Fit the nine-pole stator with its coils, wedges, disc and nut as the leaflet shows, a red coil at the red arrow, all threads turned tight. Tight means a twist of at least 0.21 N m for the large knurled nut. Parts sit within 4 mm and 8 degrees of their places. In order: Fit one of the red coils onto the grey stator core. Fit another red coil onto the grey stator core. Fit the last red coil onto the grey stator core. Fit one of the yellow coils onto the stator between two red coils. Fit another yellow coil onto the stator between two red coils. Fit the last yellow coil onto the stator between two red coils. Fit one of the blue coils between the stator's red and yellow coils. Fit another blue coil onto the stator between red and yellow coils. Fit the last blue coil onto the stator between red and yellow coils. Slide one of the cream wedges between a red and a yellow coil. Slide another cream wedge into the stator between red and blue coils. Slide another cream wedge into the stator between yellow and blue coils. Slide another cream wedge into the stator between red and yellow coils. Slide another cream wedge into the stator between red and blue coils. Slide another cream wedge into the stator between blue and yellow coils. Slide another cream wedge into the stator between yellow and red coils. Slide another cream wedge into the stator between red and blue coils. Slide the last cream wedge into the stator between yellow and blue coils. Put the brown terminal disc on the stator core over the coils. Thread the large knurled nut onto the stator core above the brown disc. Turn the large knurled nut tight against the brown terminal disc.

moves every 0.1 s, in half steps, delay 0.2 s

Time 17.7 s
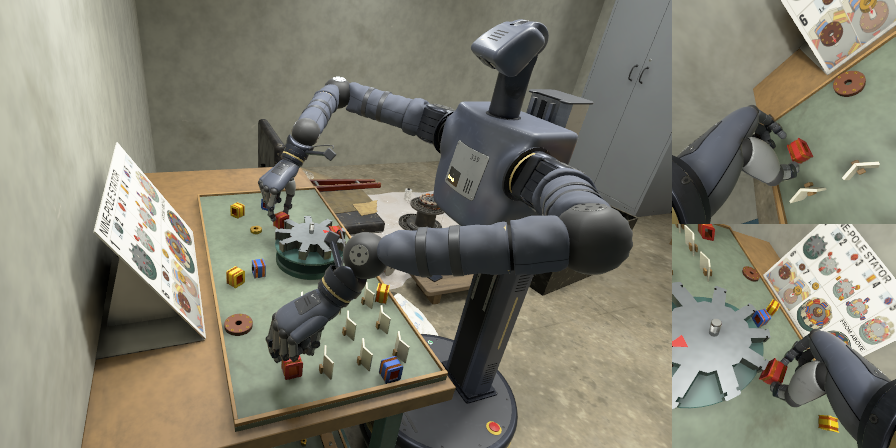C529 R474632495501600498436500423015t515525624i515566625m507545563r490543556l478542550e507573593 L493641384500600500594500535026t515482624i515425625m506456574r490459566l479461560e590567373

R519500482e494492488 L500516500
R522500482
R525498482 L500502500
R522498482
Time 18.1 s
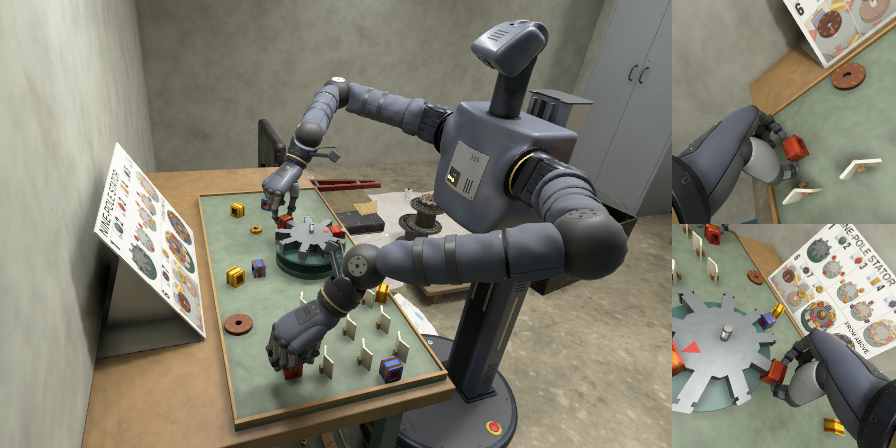C529 R477632492501600498436499423015t514525624i515567625m507545563r490543556l478542550e505572590 L493645384500600500594500535026t515482624i515425625m506456574r490459566l479461560e590569373

R517498485
R511500493
R504500498
hold
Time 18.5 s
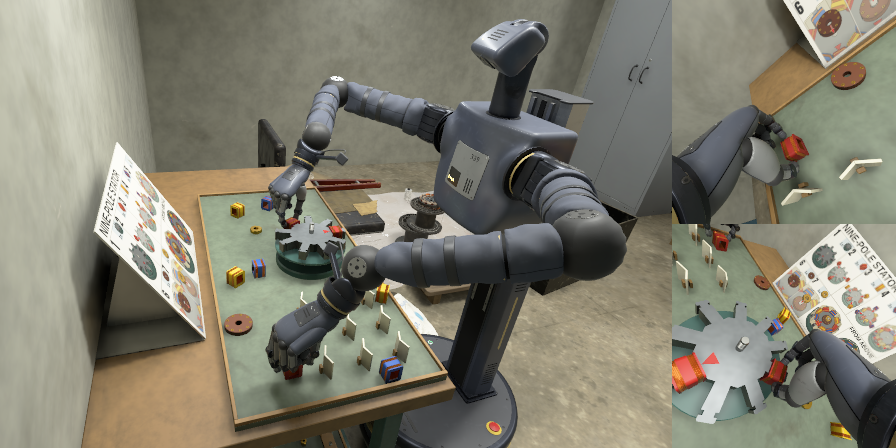C529 R481632489501600498436500423015t514525624i515567625m507545563r490543556l478542550e504572588 L493645384500600500594500535026t515482624i515425625m506456574r490459566l479461560e590569373

Rt502520495
Rt502517496i503483495 Lt500497500i500503500
Rt501507498i501493498 Lt500495500i500505500
R501500498t500499500i500501500 L500500500t500495500i500505500
Rt500498500i500502500 L500502500t500496500i500505500
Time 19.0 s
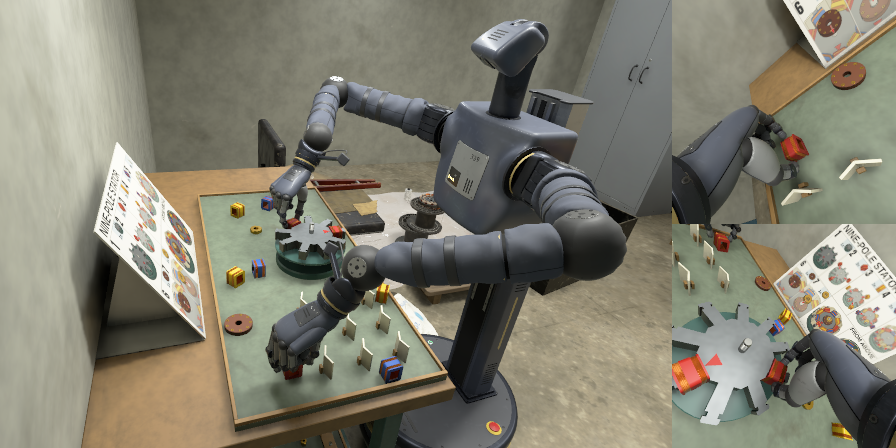C529 R482632489501600498436500423015t514525624i515567625m507545563r490543556l478542550e504572588 L493645384500600500594500535024t515480624i515426625m506456574r490459566l479461560e590569373

R501498498t500497500i500503500 Lt500496500i500505500
R503492500t500497500i500504500 Lt500496500i500505500
R502482501t500495500i500506500m500499504r500498504l500499503 Lt500498499i501503499
R496478505500504500500t501497500m500499507r500499503 Lt500490497i501510497m500500499r500500498l500500498
